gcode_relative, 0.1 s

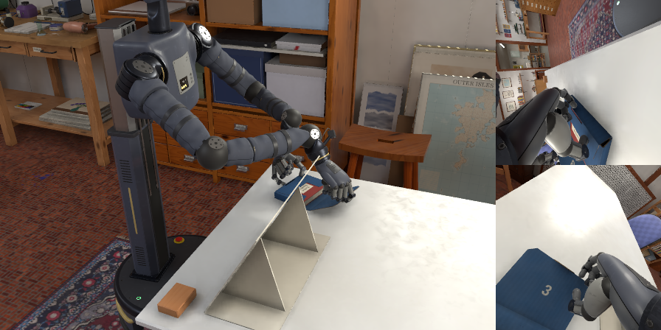R 661 -150 803, -4 2 -100, 92 -39 -4, 13, tips 17 28 106, 17 68 109, 6 43 74, -10 40 66, -21 39 60. L 491 -8 772, 58 -37 -72, 66 73 16, 38, tips 13 -11 114, 15 -84 116, 6 -43 74, -10 -40 66, -21 -40 60. Base. Camera 829 -1519 1666, -28 84 -47, 96 29 -4

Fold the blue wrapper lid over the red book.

T1 G91 G1 X-6.5 Y2.8 Z6.9 A-0.2 B0.1 C-0.1 S10.1
T2 G91 G1 X0.0 Y0.0 Z0.0 A0.0 B0.0 C0.0 S35.0
